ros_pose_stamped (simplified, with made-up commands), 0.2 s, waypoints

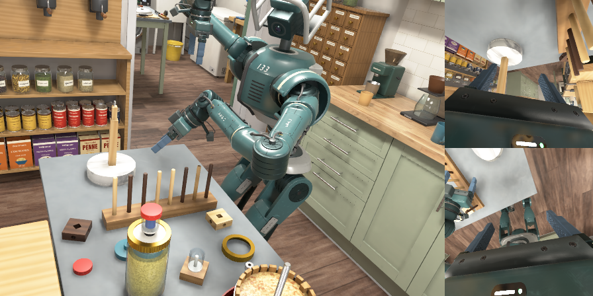R 316 -83 1211, 0 0 -100, 0 -100 0, 110. L 446 128 981, 61 -20 -77, 44 89 12, 88. Base. Camera 637 1122 1518, -33 -82 -46, -94 29 16
right_pose: {position: {x: 0.3155, y: -0.0834, z: 1.2108}, orientation: {x: 1.000, y: 0.001, z: 0.002, w: 0.001}}
right_gripper: {position: 0.1100}
left_pose: {position: {x: 0.4460, y: 0.1279, z: 0.9813}, orientation: {x: 0.232, y: 0.910, z: -0.024, w: 0.342}}
left_gripper: {position: 0.0881}
base: {forward: 0.0000, left: 0.0000, turn_left: 0.000}

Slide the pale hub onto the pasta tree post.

right_pose: {position: {x: 0.3156, y: -0.0835, z: 1.2107}, orientation: {x: 1.000, y: 0.001, z: 0.002, w: 0.001}}
left_pose: {position: {x: 0.4229, y: 0.1638, z: 0.9963}, orientation: {x: 0.295, y: 0.910, z: -0.041, w: 0.289}}
base: {forward: -0.0001, left: -0.0001, turn_left: 0.000}
